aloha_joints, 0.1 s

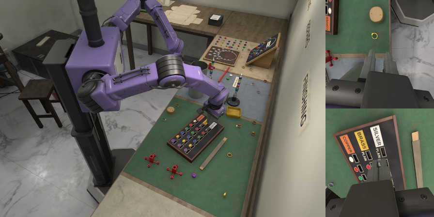R joints 117 5 26 79 -17 -52 4, 566 -110 98, 0 9 -100, 64 -77 -7, 5. L joints 131 50 33 125 -55 -51 -69, 404 165 149, 0 -29 -96, -71 67 -20, 20. Torso joints 798. Base. Camera 294 -843 930, 3 71 -70, 100 -5 -1
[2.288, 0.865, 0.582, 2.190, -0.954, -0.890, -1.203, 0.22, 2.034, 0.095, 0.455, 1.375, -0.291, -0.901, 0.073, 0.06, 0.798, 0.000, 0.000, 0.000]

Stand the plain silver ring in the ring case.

[2.291, 0.688, 0.506, 2.178, -1.074, -0.926, -1.019, 0.22, 1.983, 0.022, 0.431, 1.302, -0.328, -0.935, 0.061, 0.00, 0.798, 0.000, 0.000, 0.000]
